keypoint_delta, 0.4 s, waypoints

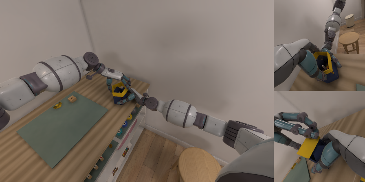R -126 606 570, -98 18 -10, -9 6 99, 102, tips 21 -6 153, 30 121 155, 6 113 155. L -117 526 570, 15 99 2, -98 15 -13, 98, tips 21 0 154, 34 -121 156, 9 -116 155. Base. Head -24 44. Camera 1465, 0 69 72, 100 0 0

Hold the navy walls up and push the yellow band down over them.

R500500500500501505500500496t500502501i500500500m500498500 L512512502480486497453520494t500490501i500501501m500507500 B500500500 E500500
